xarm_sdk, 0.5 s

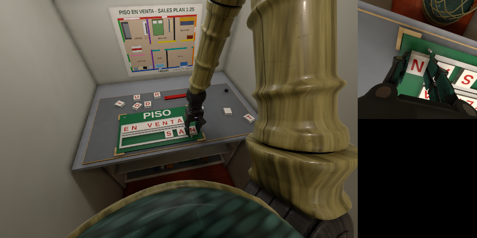R 520 -303 42, 0 -1 -100, 23 97 -1, 44. Head -25 48. Camera 122 -34 648, 61 -28 -74, -42 -91 0
arm.set_servo_cartesian([520.2, -303.0, 42.4, -179.6, -0.2, 166.9])
arm.set_gripper_position(331)
head.move(-25.0, 48.0)

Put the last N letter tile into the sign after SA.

arm.set_servo_cartesian([526.9, -271.2, 40.2, -179.6, -0.1, 166.9])
arm.set_gripper_position(302)
